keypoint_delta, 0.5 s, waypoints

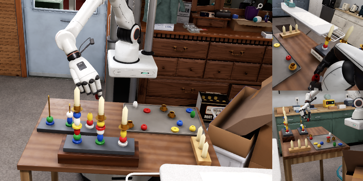R -125 702 1327, 32 94 15, 47 -1 -88, 9, tips 21 44 176, 22 84 178, 10 64 90, -15 60 80, -31 59 72. Camera 874, 4 45 89, 100 -8 0

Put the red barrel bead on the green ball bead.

R314461453509500486497500499t501510498i502490497m500500500r500500500l501500501
